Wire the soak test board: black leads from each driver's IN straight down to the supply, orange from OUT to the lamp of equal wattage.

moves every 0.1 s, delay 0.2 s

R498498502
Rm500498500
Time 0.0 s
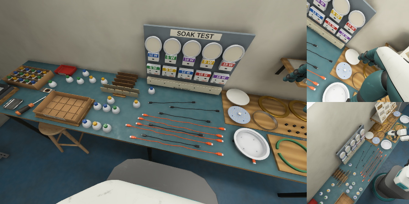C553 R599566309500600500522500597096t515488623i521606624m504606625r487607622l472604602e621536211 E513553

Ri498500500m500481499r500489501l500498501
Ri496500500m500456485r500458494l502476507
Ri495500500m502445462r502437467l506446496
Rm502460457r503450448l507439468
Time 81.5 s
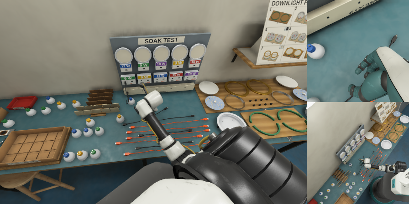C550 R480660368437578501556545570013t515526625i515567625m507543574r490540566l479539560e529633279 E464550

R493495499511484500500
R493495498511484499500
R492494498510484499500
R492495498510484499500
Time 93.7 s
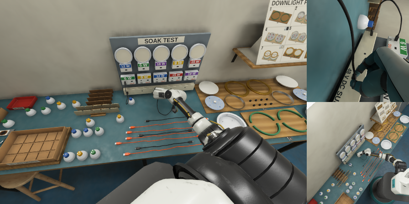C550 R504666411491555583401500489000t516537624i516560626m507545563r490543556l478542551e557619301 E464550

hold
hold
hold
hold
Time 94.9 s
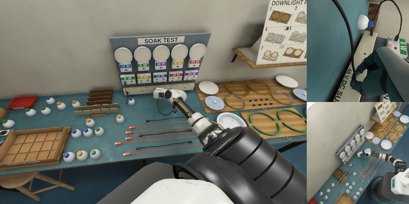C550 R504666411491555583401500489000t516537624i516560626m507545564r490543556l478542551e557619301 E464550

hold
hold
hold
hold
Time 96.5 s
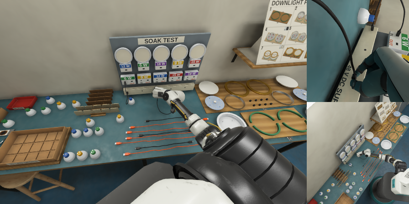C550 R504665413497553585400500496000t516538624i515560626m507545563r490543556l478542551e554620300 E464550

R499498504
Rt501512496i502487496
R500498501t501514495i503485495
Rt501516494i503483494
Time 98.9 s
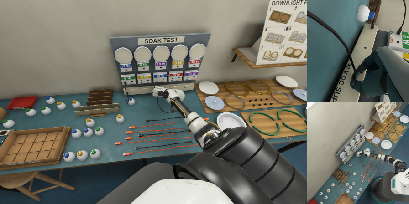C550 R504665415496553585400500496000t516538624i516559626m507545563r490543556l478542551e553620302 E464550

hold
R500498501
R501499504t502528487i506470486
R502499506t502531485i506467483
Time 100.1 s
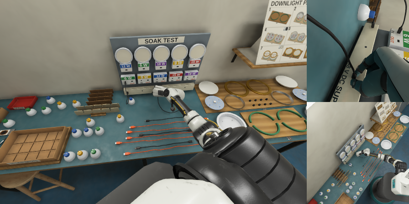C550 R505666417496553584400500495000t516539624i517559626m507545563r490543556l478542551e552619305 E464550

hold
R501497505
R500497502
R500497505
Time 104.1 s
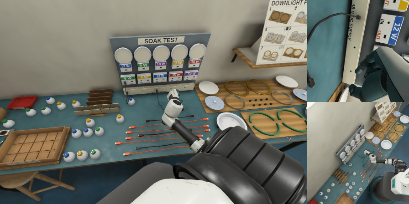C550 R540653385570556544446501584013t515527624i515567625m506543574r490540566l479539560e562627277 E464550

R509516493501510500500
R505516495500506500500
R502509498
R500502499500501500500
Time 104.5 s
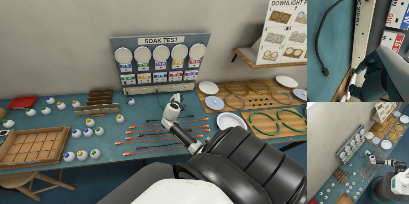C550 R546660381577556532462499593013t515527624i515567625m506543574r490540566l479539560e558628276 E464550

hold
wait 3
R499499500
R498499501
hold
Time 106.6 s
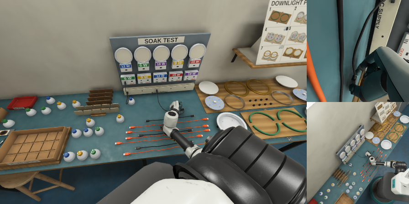C550 R546677382577556532462499592010t514528624i515564625m506543575r490540566l478539560e553630276 E464550

Ri500496500
hold
Rt501505500i501495500
Rt501505500i501494500
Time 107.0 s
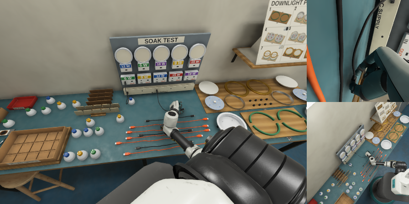C550 R546677382576556532461499592006t514532624i515563626m506543575r490540566l478539560e553630276 E464550

Ri501494500
Rt500505500i501492500
Rt501503499i501494498
Rt501509497i502488496m500500498r500500498l501500499
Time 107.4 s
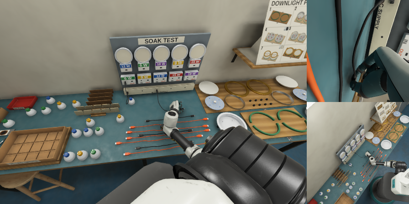C550 R546677382576556533461499592001t515535625i515560627m506543575r490540566l478539560e553630276 E464550

Rt502516494i503482492m500500497r500500497l501500497
R501499498t502517494i504480492m500500497
R500490499t502517494i504479492m500500497r500500497l501500497
R499478500499498499500m500500497r500500497
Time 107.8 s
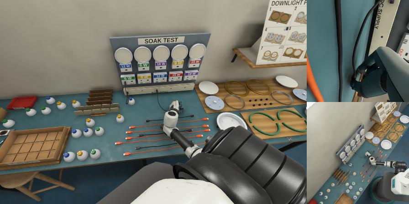C550 R546677382576556533461499592000t515537624i516559626m506544572r490540564l479540558e553630276 E464550

R494469504500493499500t502515495i501483494m500500497r500500497l500500498
R489466506500488499500t502510497i499489496m500500497r500500497l500500498
R486468507499484499500t503509498i499491497m500500497l500500498
R484471508498482500500m500500497r500501497l500501498
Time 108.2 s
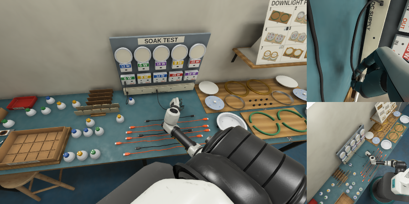C550 R545668383574555537455500590000t514537624i517558626m506544569r490540561l479540555e556629275 E464550

R484475509498482500500m500500497l500501498
R483478509498482500500t502510497
R481480508499482500500m500501498r499501499l500501499
R481482508499482500500
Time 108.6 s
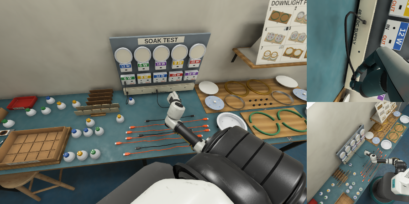C550 R538657387563556553434502575000t515536625i516558626m506544565r491541557l479541552e564626276 E464550

R481484509499482499500
R480484510499482500500i502490497r500502500
R479486509499482500500t501510497i501491497
R479487509499482500500t501511496i501490496
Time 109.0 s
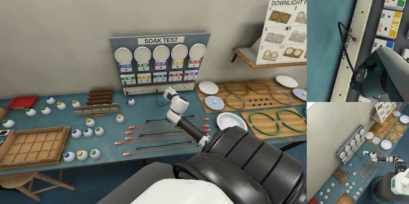C550 R530650392547557567417504555001t515536625i516558626m506545564r490541557l478541552e569622280 E464550

R479488510499482501500t501512496i502488496r500500499
R479489511500482501500t502510497i502490497m500500499
R479491511500482501500t502512496i502488496
R479491512500482501500t502514495i502486495l500500499
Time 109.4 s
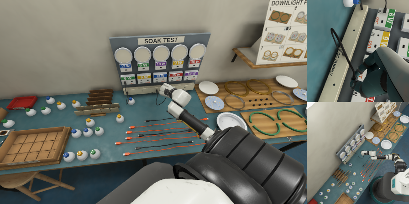C550 R520645396528558577405504532000t515536625i516558626m506545564r490543557l478541552e573618286 E464550

R479493513501482501500t502515494i502484494
R479494515502482502500t502517494i503483494
R481494517502485502500t502518494i503481493
R483495518502487502500
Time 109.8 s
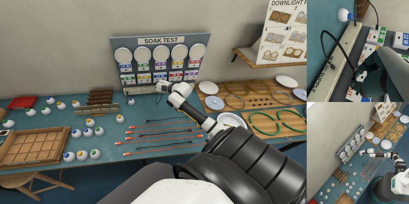C550 R511642402506557582400503506000t515537624i516558626m506545563r490543556l478541551e572615293 E464550

R488497517502491501500t502516495i503484494
R494497515501495501500t502514495i503486495
R497498508t502512496i502487496
R499498501t501509497i501491497
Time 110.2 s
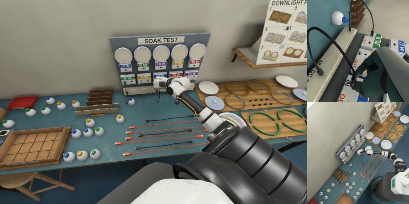C550 R505641410492554583401501490000t515536625i516558626m506545563r490543556l478541551e568613301 E464550

hold
Rl500500501
Rm500500501
hold
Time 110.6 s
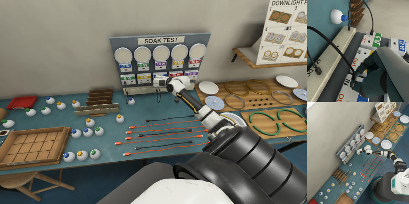C550 R504641411491555583401500489001t515536625i516558626m506545563r490543556l478541551e566613303 E464550

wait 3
R500497501499500500500t502511497i501490497l501500500
R500496503498499500500
R499496504
R498497503
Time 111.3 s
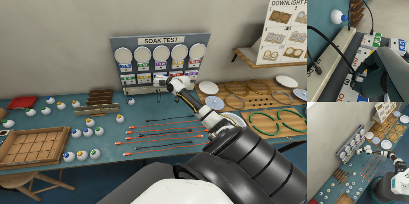C550 R505641412491556583401500489000t515536624i516558626m506545564r490543556l478541551e566613304 E464550

R499498504i502488496m500500499
R499499506
hold
R499498502t501512496i502487496
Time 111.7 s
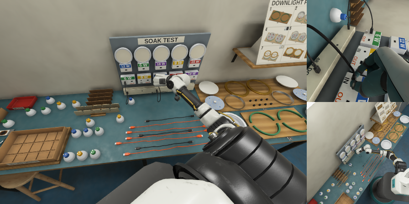C550 R504641414490556582401500488000t515537625i516558626m506545563r490543556l478542551e565612306 E464550

Rt501515495i502485495
Rt502516494i503483494
Rt502521492i504478491
R500498504t503530486i506469485
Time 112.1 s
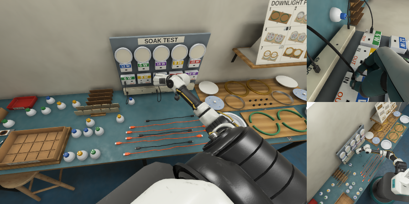C550 R504640415490556582401500488000t516537625i516558626m506545563r490543556l478542551e564612307 E464550

R501498506t504532485i506467483
R500498508t504532484
R500498509
hold
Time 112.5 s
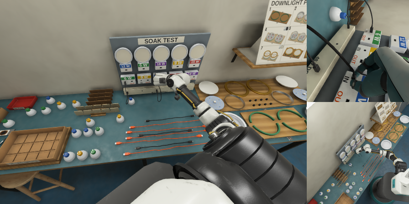C550 R505640416490557582401499488000t516538624i516558626m506545563r490543556l478542551e564612307 E464550

hold
Rt503530485i507466482
hold
R500499507
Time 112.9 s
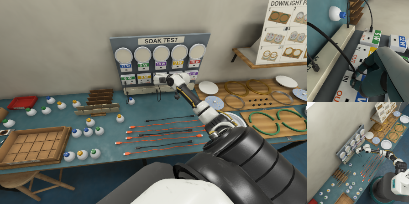C550 R505640417489557582401499488000t517539624i516558626m506545563r490543556l478542551e563611309 E464550

R500500509
R500500510
R500500510
hold
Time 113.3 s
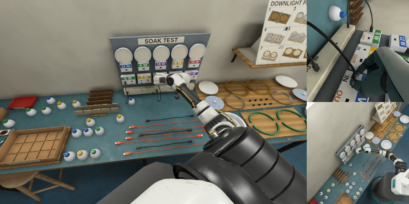C550 R505640418489556582401499488000t517539624i516559626m506545563r490543556l478542551e563611309 E464550

hold
hold
R500499503t501523490i505473488
R500499502t500508497i501490497
R500499501500500500500t500499500i500501500
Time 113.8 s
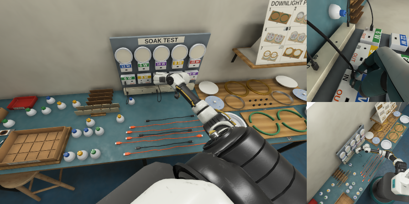C550 R504640418489557582401499488000t518539624i516559626m506545563r490543556l478542551e562611310 E464550

R500499500t500497500i500503500
R500499499t500495500i499504499
R499499497t499491500i499507499m500499505r500500503l500499501
R499500493t498493501i499506499m500499504r500499504l500498505
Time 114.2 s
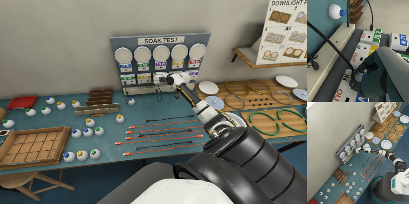C550 R504640417489557582401499487002t517536624i516562626m506545563r490543556l478542551e562611309 E464550

R498501489501501500500t498496500i500502499m500499508r500498507l500499504
R499501488i500499500r500499504
R499500489501501499500m500501504r500501503l501500502
R500499493i500498500m500500502r500500502l500500502
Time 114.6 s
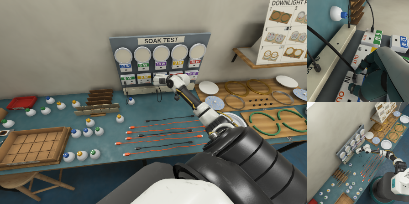C550 R504641414490556582401499488011t516529624i515567625m506543569r490541562l478540555e564612306 E464550

Rm500500502l500500502
R499499499l500500502
Rm500500502r500499502
Rt500503500i501495500l501499502
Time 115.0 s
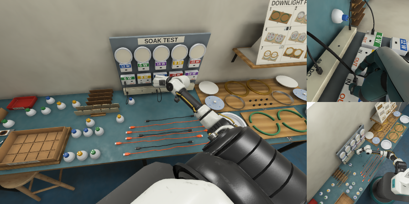C550 R504642412491556583401500489010t515529624i515566625m507543573r490541564l478540558e565613304 E464550

hold
Rt499503500i500495500
Rt500503500i500495500
Rt500503500i500496500
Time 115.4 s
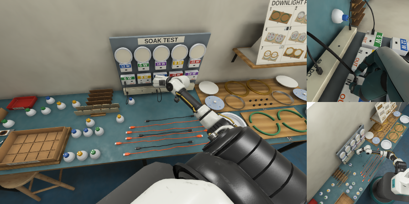C550 R504642412491556583401500489006t515531624i516561625m507543574r490540566l479539560e565613304 E464550

Rt500503500i501495500
Rt500503500
Rt500504499i501494498l500500499
Rt501514495i502485494m500500497r500500497l500500498
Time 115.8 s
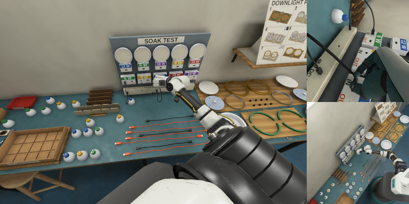C550 R504642412491556583401500489001t515534624i516557626m507543574r490540566l479539560e565613304 E464550

Rt502524490i504477488l501500497
Rt503525489i505476488m500500497r500500497
R499497501t502521491i504480490m500500497r500500497l501501497
R500496501t502521491i504479489m500500497r500500497
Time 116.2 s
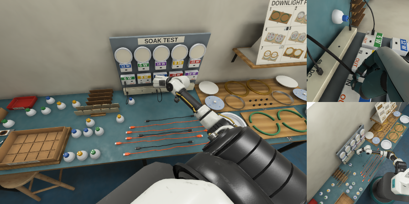C550 R504642412491556583401500489000t516538623i517552624m507543572r490540564l479539557e565613304 E464550

R500496503t502521491i504478489m500500497r500500497l500500498
R500497505t503523490i505476488m500500497r500500497l500500498
R500497507
R500498509t503525489i505474486m500500497r500501498l500501498
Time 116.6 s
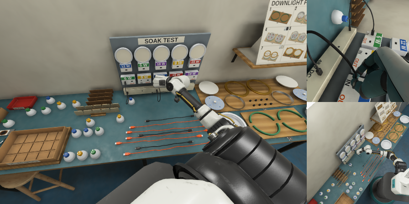C550 R504642412491556582401500489000t516539623i517552624m507543568r490540560l479540555e565613305 E464550

R500498511
R500497512501501500500
R499498512t503524488i505473485m500501498r499501498l500501499
R499497512
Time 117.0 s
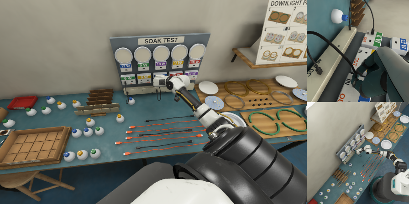C550 R504642414490556582401500488000t516541622i517552624m507543565r491541558l479540552e564613306 E464550

hold
Rm500501499r500502499l500501499
hold
hold
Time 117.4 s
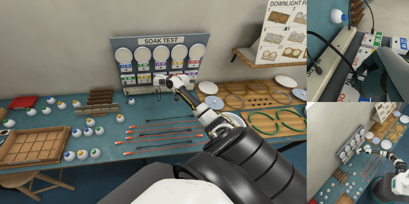C550 R504642415490557582401499488000t518540623i518551624m507545563r490542556l478542551e563613308 E464550

R500498508t500523490i504477488m500500501r500500501l500499501
R500498505501501500500t498510496i501491495m500499505r500499504l501498502
R500498503500500500500t497494500i499508500m500497508r500498507l501499505
R500498501t497489501i498515501m500499507r500498508l500498505
Rt496487502i497516502m499501504l500499503
Rt497490502i497516503m499501503r500499503l500500502
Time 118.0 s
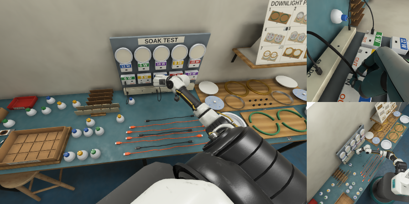C550 R504642414490557581401499488000t518539623i517552624m507544568r490542560l479540553e564612307 E464550

R497497501501501500500t499497501i499505501m500500502r500500502l500500502
R498497501t500501500i500499500m500500502r500500501
R499497501m500500501l500500502
Rm500500501l501500501
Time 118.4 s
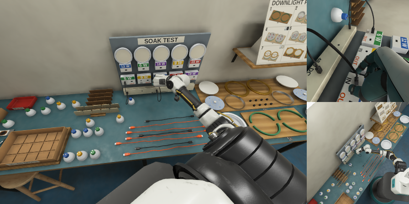C550 R504642414490557582401499489014t515527625i515568626m506544573r490540566l478540557e564612305 E464550

Ri500498500
Rl501499501
Rt500498500i500501500
R500497497
R500496496t500499500
